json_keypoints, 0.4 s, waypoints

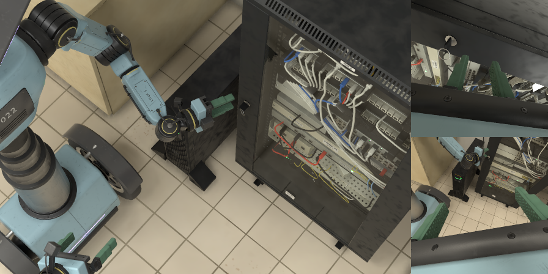R 442 -86 1010, -17 84 -51, 83 41 39, 110. L 358 523 695, 36 92 -11, -4 13 99, 36. Camera 948 -221 2543, -28 30 -91, 76 65 -2
{"right": {"points": [463.0, -187.1, 1071.6, 388.5, -112.6, 985.0, 495.8, -59.6, 1035.7]}, "left": {"points": [313.9, 411.5, 708.2, 356.5, 526.2, 723.0, 358.8, 518.8, 667.5]}}

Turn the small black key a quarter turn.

{"right": {"points": [463.1, -186.7, 1071.7, 388.6, -112.2, 985.0, 495.9, -59.2, 1035.7]}, "left": {"points": [306.3, 417.1, 629.3, 357.4, 525.4, 658.4, 358.6, 525.4, 602.4]}}
